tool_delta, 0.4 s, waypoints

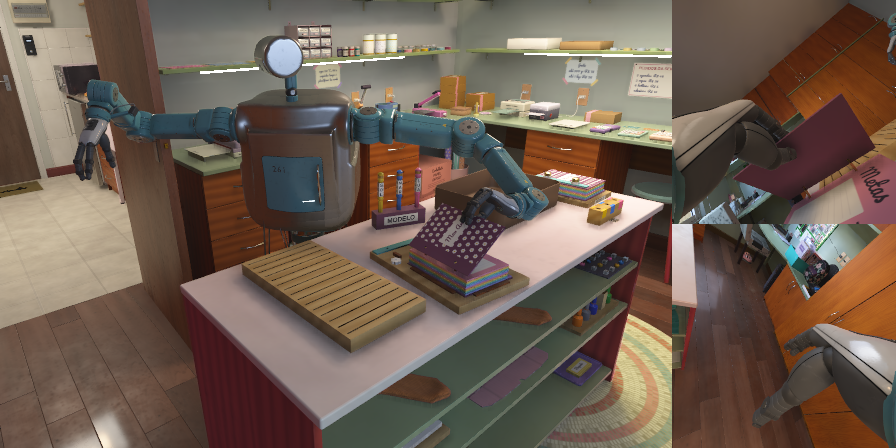R -668 336 1262, 0 100 0, -17 0 -99, 96, tips 15 -12 123, 21 106 124, 4 106 125. L 307 431 1051, -75 47 -46, 38 88 29, 0, tips 15 -40 124, 22 -52 125, 4 -53 125. Base. Camera 1385, -1 38 93, 100 3 0

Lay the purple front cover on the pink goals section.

R500500500 L498536501495503500500t502487495i499509496m500505498 B500500500
